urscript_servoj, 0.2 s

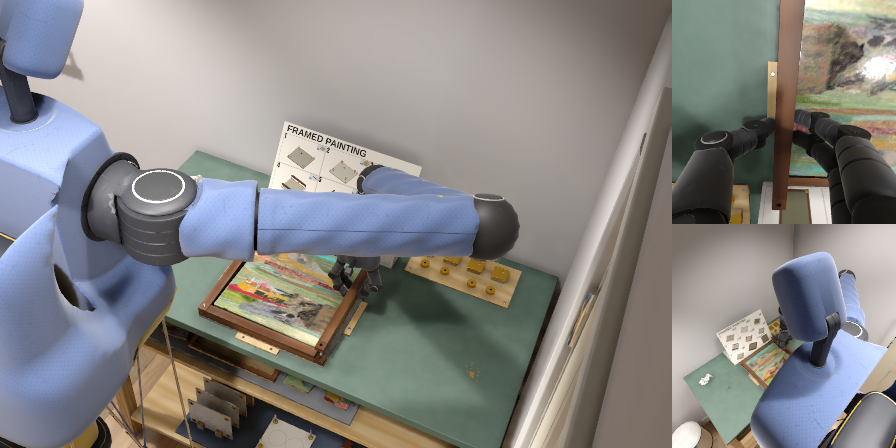R joints 86 64 -118 116 -61 -14 48, 568 -415 85, -1 2 -100, -1 100 2, 18, tips 0 -21 176, 15 20 178, -15 20 177. Torso joints 927. Base. Camera -646 -862 1571, 66 28 -70, 43 -90 5
servoj([1.5086, 1.1092, -2.0616, 2.0200, -1.0733, -0.2379, 0.8446])
rq_move(225)
set_thumb([0.000, -0.021, 0.176])
set_index([0.015, 0.020, 0.178])
set_middle([-0.015, 0.020, 0.177])
set_torso([0.927])
set_base([0.000, 0.000, 0.0000])

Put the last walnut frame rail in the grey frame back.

servoj([1.4910, 1.1021, -2.0617, 2.0052, -1.0567, -0.2467, 0.8345])
rq_move(250)
set_thumb([0.000, -0.004, 0.170])
set_index([0.015, 0.005, 0.172])
set_middle([-0.015, 0.007, 0.172])
set_base([0.000, 0.000, 0.0002])
